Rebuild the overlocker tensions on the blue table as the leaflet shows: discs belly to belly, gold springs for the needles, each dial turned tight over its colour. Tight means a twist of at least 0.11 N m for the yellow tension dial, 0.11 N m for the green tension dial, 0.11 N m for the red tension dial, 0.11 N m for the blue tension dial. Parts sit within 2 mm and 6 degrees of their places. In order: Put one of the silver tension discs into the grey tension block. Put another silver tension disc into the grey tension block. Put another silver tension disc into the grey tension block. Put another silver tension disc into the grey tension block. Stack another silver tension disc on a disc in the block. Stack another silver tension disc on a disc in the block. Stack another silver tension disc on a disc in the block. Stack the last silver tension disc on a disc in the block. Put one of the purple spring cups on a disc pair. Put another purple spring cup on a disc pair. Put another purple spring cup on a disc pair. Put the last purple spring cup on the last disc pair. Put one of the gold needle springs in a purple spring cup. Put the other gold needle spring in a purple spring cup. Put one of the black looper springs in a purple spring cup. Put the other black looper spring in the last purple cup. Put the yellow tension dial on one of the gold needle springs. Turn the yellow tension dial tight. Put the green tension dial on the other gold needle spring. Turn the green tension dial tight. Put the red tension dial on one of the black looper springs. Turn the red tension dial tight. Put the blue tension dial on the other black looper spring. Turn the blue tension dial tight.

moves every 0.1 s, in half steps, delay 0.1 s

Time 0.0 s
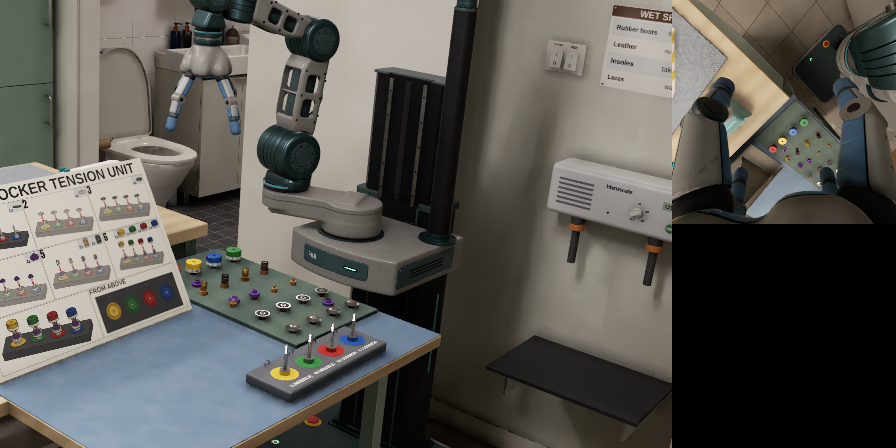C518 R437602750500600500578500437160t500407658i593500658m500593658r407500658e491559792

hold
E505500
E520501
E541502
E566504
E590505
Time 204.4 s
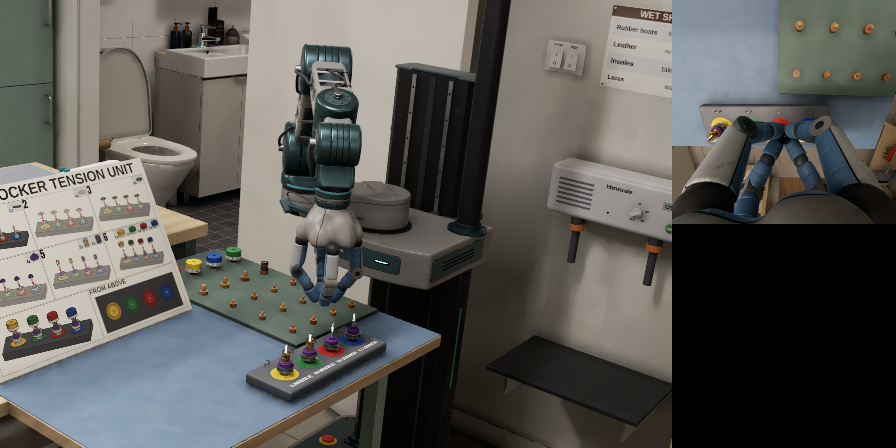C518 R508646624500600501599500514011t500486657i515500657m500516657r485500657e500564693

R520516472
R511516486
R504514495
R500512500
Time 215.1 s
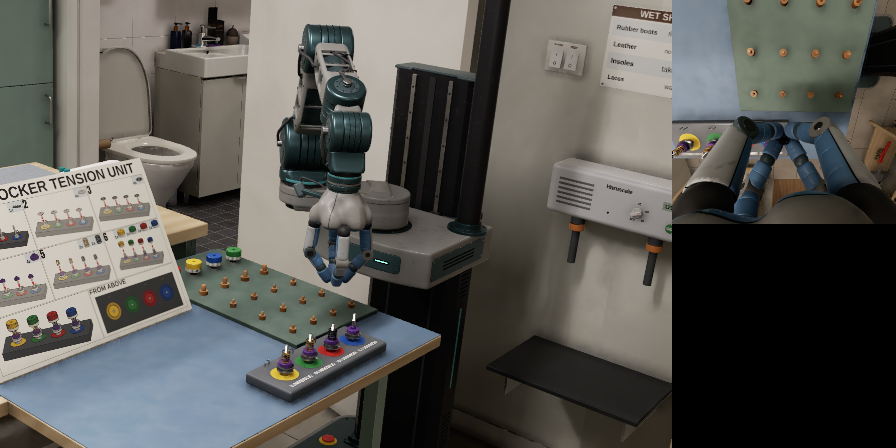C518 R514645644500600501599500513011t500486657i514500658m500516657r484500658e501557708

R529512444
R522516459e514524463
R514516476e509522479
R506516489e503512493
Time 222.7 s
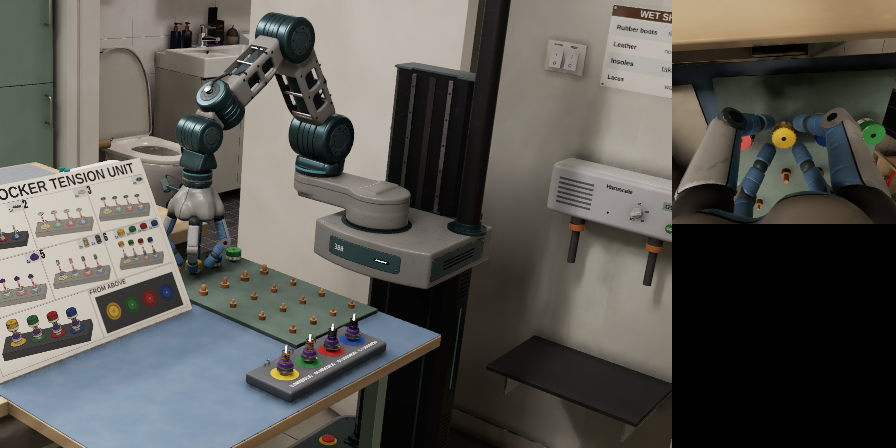C518 R441665704500600500600500507040t500470657i529500657m500530658r470500657e477555747

hold
Rt500504500i495500500m500495500r505500500
hold
Rt500504500m500495500r505500500
Rt500504500i495500500m500495500r505500500
Rt500504500i495500500m500495500r505500500
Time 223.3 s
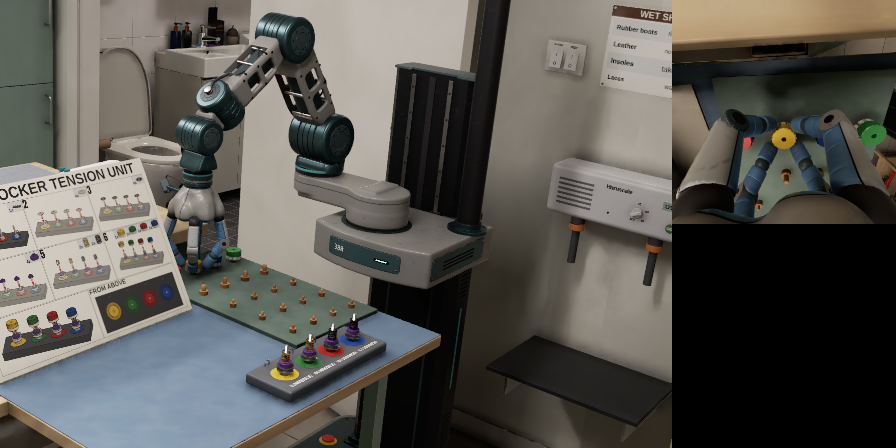C518 R441665704500600500600500507030t500475657i524500657m500524658r475500658e477555747

Rt500505500m500494500r505500500
Rt500501499i497500498m500496498r503500498
Rt500504498i493500496m500492496r508500496
R500500500i492500496m500491495
R500492500m500492496
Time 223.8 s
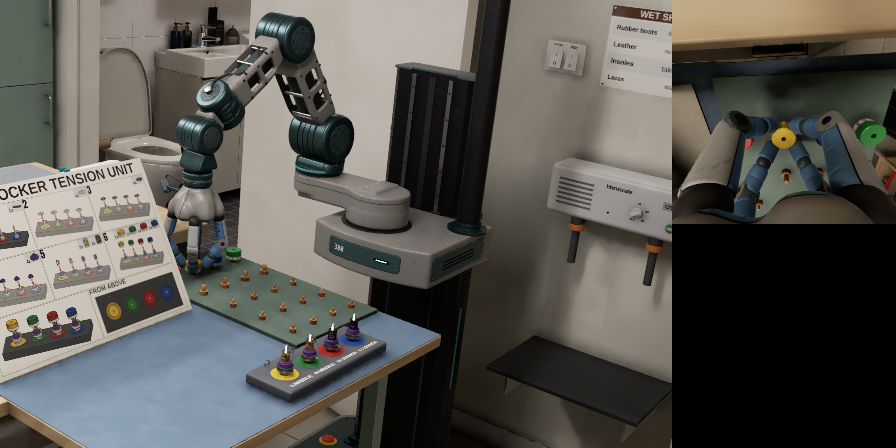C518 R441665704500600500600500507027t500476657i523500657m500522658r477500657e477555747

R500484500t500504498
R500476500
R501470498
R503452493
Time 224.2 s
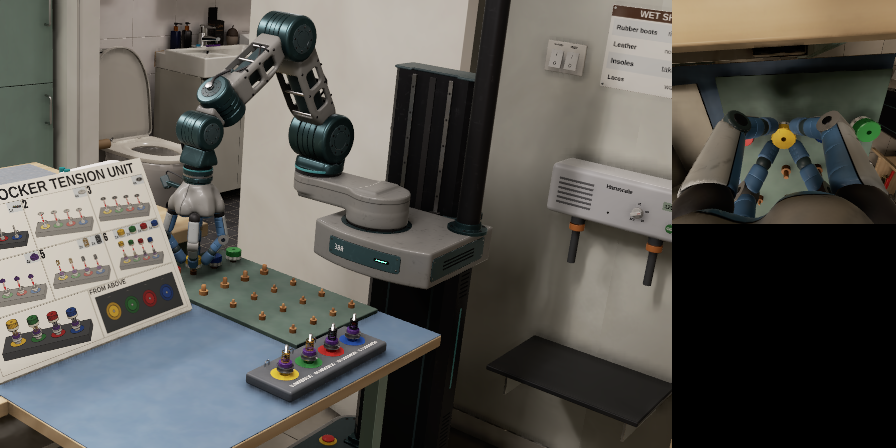C518 R441661704500600500600500507027t500477657i523500657m500522657r477500657e479553749

R510438485
R522434463
R537442440501500498500
R551460418
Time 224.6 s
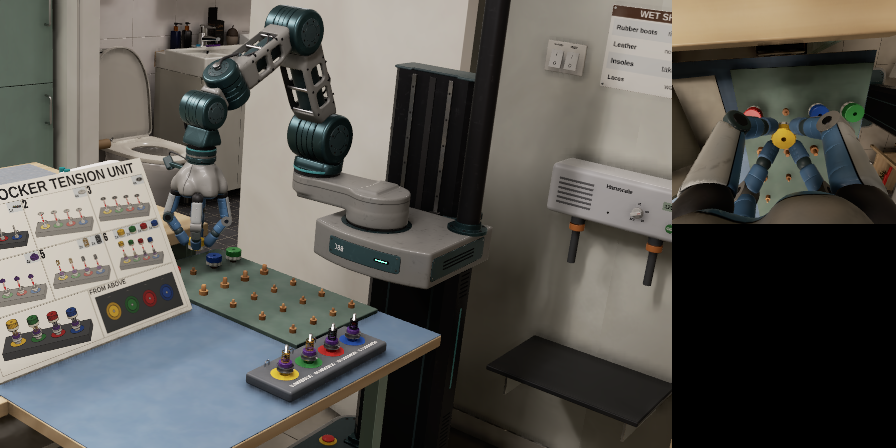C518 R444649699499600499600501506027t500477657i523500657m500522657r477500657e483550749

R557478407501502498500
R557490403e501512442
R557498400e502514437
R556500401e501518432
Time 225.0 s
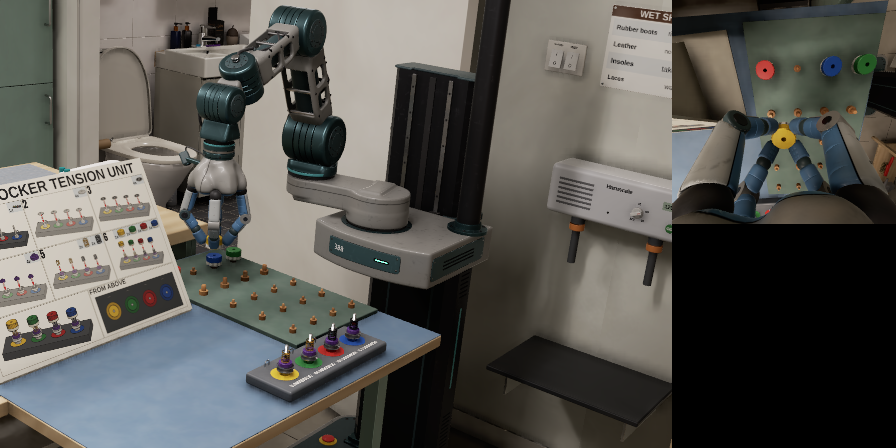C518 R456644680500600500600500505027t500477657i523500657m500522657r477500657e484552738

R554502397
R550500396
R547500397
R545500395
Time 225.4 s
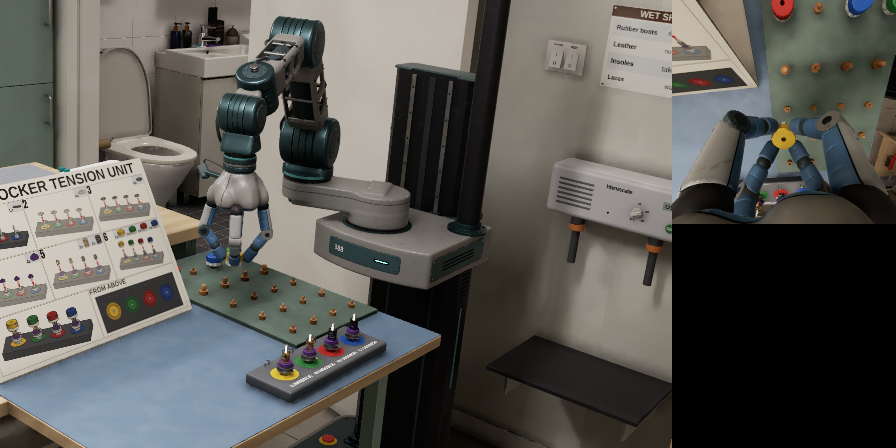C518 R467644658500600501600500506027t500477657i523500657m500522657r477500657e485556721

R544500394
R542500393
R542502393
R542502393499502502500e517542411
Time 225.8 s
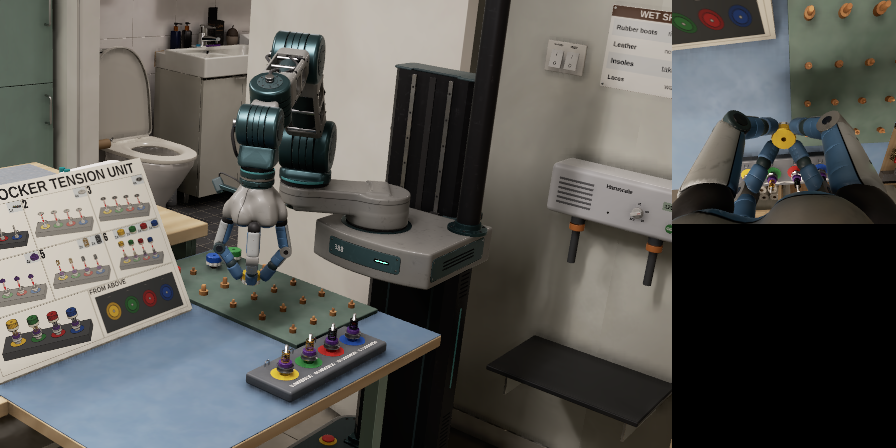C518 R476644636501600501600499506027t500477657i523500657m500522657r477500657e487562702

R539500393
R539500393
R538504395
R536506403
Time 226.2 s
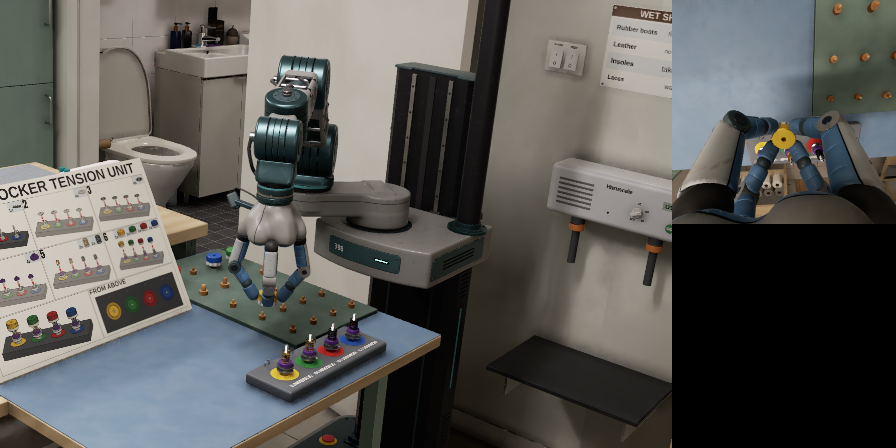C518 R485645614500600501600500505027t500477657i523500657m500522657r477500657e492571682

R531506417
R525510433
R519514451
R511516470
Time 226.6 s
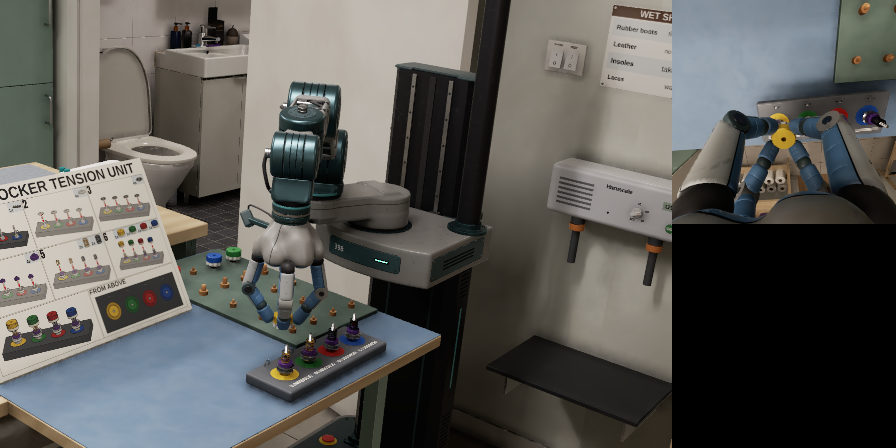C518 R491647598500600501600500505027t500477657i523500657m500522657r477500657e497579668

R504516485
R501512496
R500510500
hold
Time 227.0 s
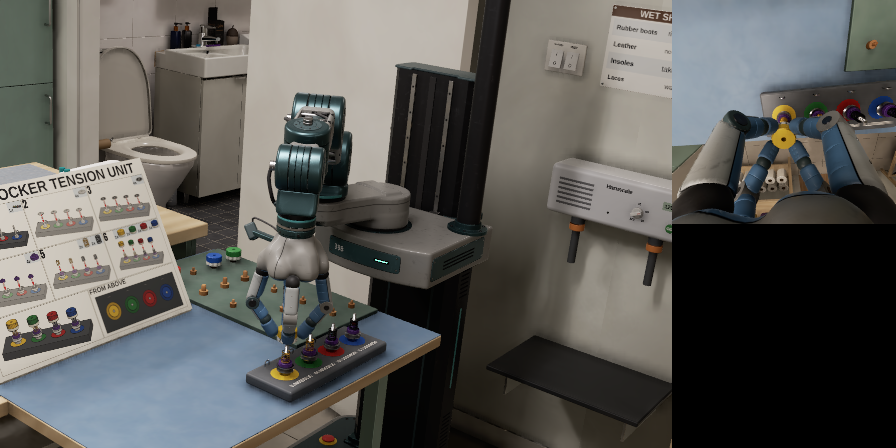C518 R492649595500600500600500505027t500477657i523500657m500522657r477500657e498580667

hold
hold
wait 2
R500502500
R500504500
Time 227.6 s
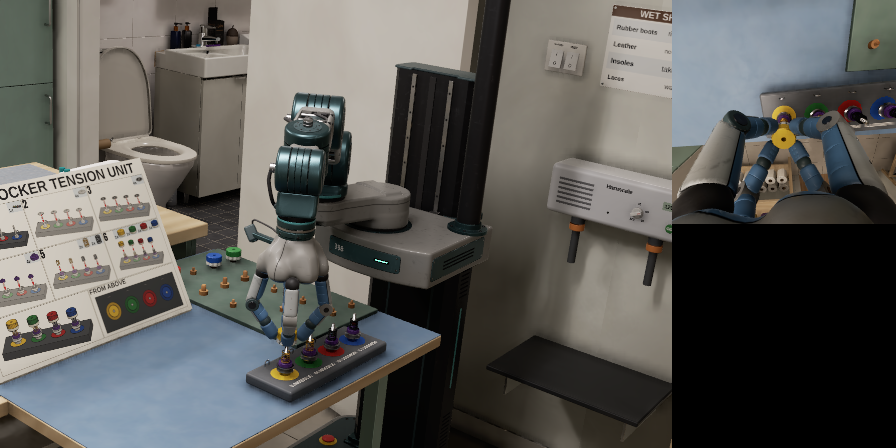C518 R492650595500600500600500505027t500477657i523500657m500522657r477500657e498580667

R500506500
R502508501
R502510501
R500508500
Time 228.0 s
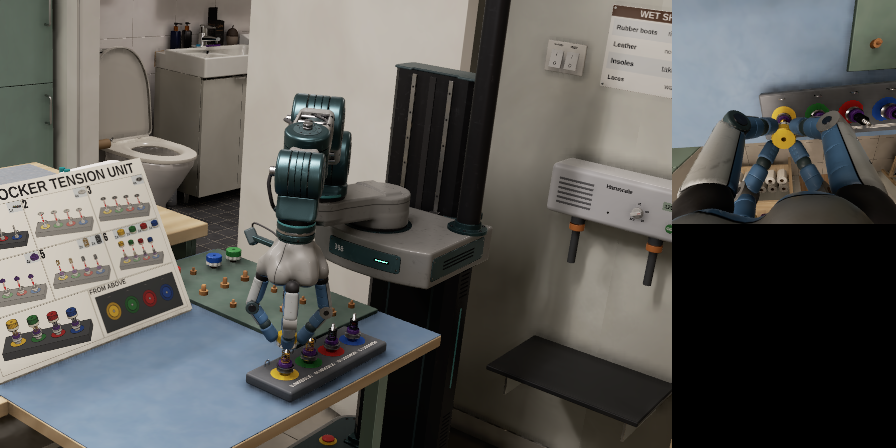C518 R493652595500600500600500505027t500477657i523500657m500522657r477500657e498581667

hold
hold
R500500500
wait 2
R500502500
R500506500
hold
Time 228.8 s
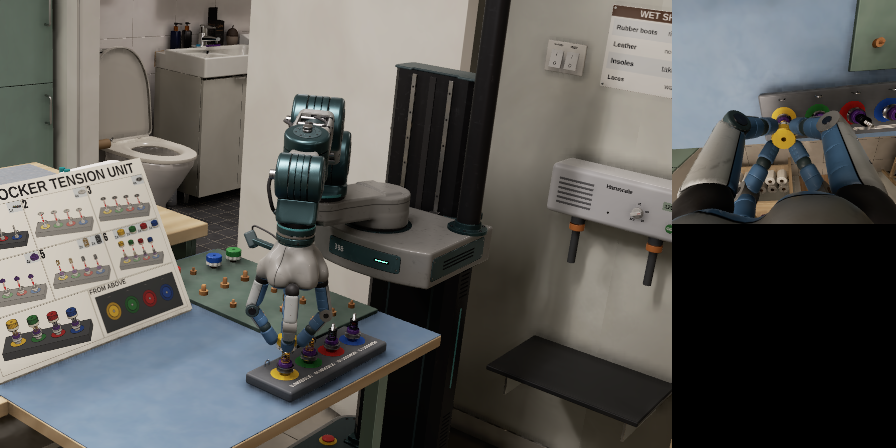C518 R492653595500600500600500505027t500477657i523500657m500522657r477500657e498581666

hold
R500502500500524500500i492499497r509499497
R500502500500550500500t500504498i491499496m500491496r509499496
R500502500500576500500i491499496r509499496e500502500
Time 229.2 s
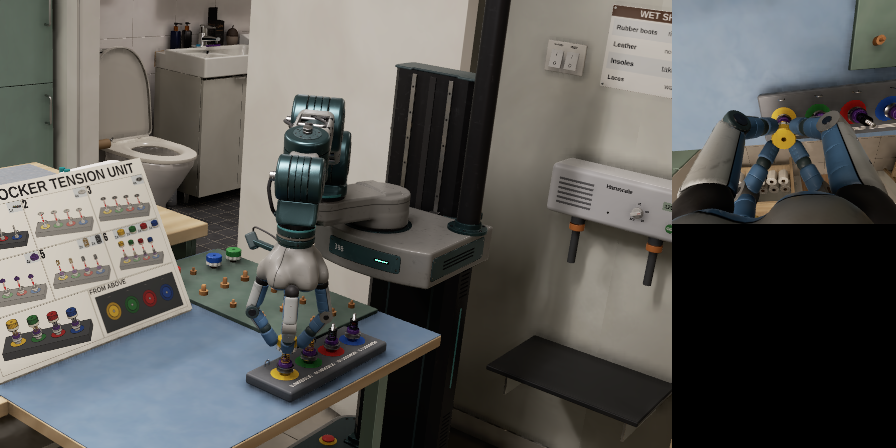C518 R492653595500600500600500493027t500477657i523500657m500522657r477500657e498581667

R500502500500594500500i491499496r509499496
R500500500500604500500
R500500500500606500500
R500500500500606500500
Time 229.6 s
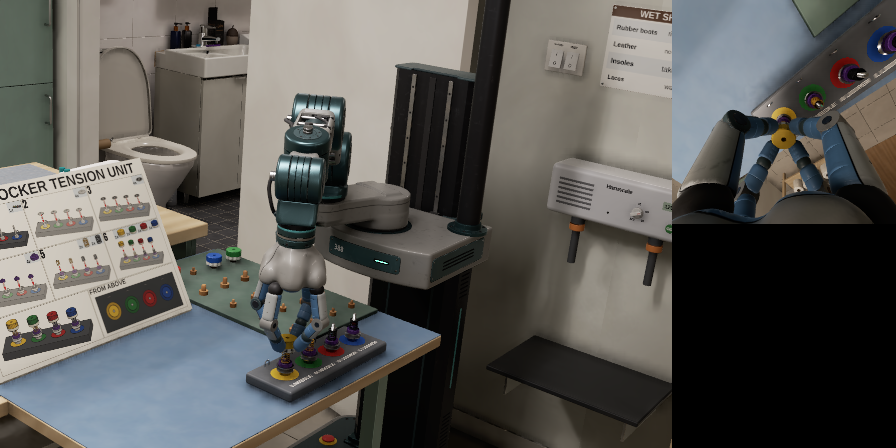C518 R493653595500600500574500432027t500477657i523500657m500522657r477500657e498580666

R500500500500604500500
R500500500500604500500
R500500500500606500500e500498500
R500500500501606498500
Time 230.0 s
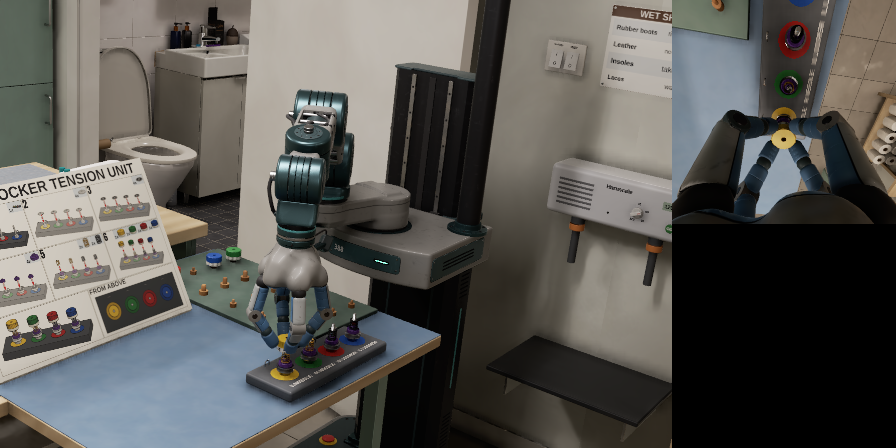C518 R492653595500600500507500400027t500477656i523500657m500522657r477500657e499578666

R500500500498604499500i492499497r509499496
R500500500500604500500i492499497r509499496
R500500500500606500500i492499497r510499496
R500500500500606500500i491499497r509499496e502496501
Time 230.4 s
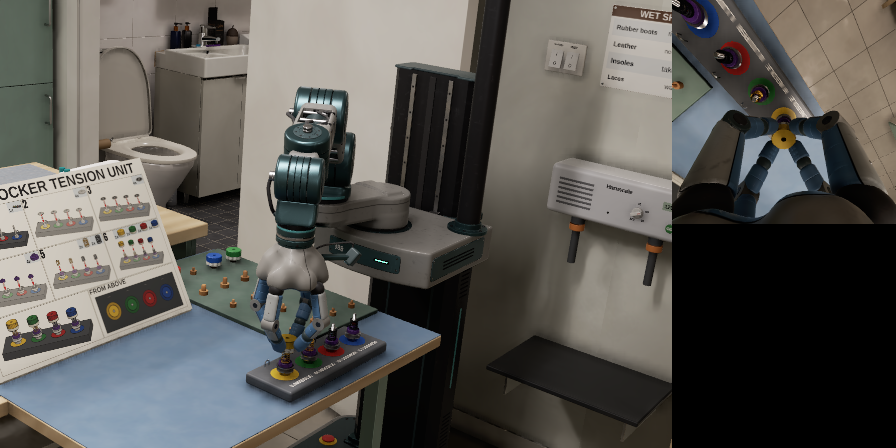C518 R492653595500600500436500423027t500477656i523500657m500522657r477500657e499577666

R502500501500604500500i491499497r509499496
R500500500500604500500i491499497r510499496
R500500500500606500500i491499496r509499496
R502500501500606500500i492499496r510499496
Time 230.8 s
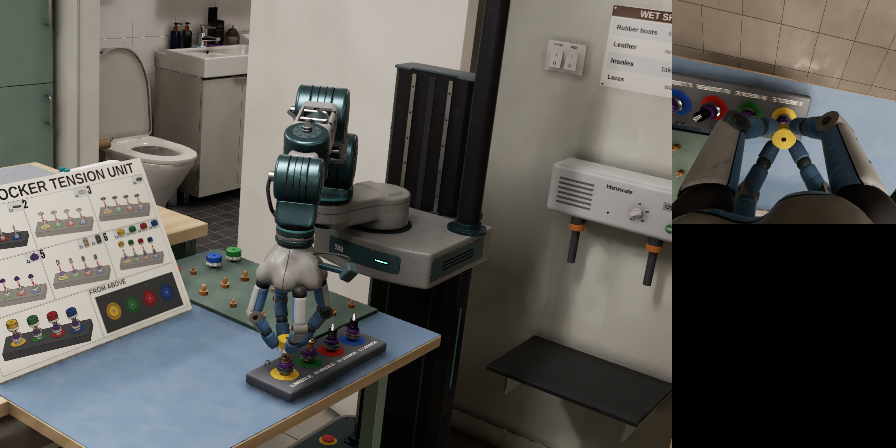C518 R492653595500600500401500488027t500477656i523500657m500522657r477500657e500576665

R500500500500606500500i491499496r510499496
R501500498500606500500i491499496r510499496e502496501
R500500500500606500500i491499497r510499496
R500500500500604500500i491499497r510499496
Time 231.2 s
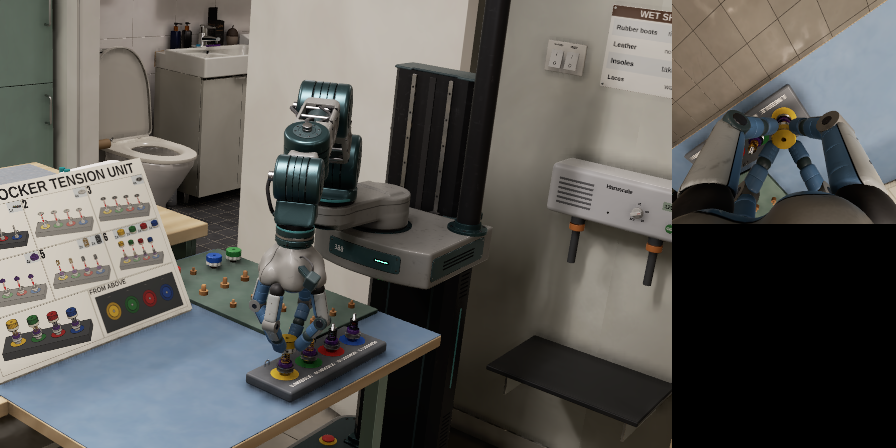C518 R492653595500600500420500560027t500477656i523500657m500522657r477500657e500574665

R501500498500602500500i491499497r510499496
R501500498500586500500t500504499i491499496r510499496
R501500498500564500500i491499496r509499496
R501500498500536500500i491499496r510499496
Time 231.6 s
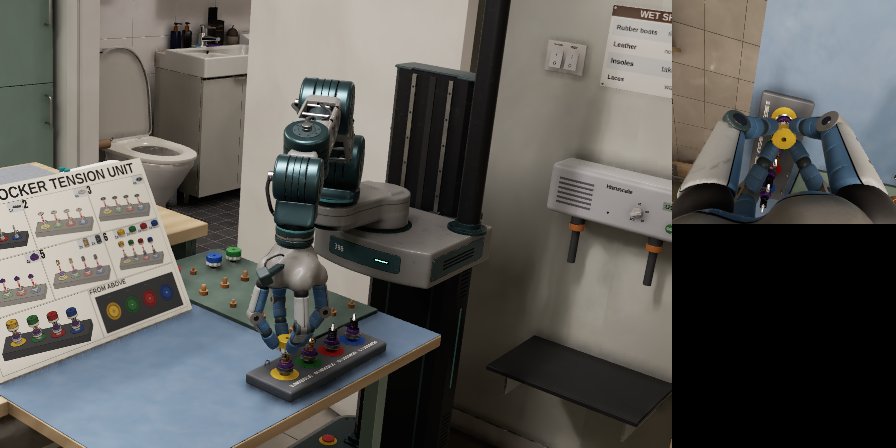C518 R492653595501600500475500597027t500477657i523500657m500522657r477500657e501573665

Ri491499496r510499496
Ri491499496r510499496
Ri491499496r510499496
Ri491499496r510499496
R500500500499500502500t500502499i495499498m500496498r505499498
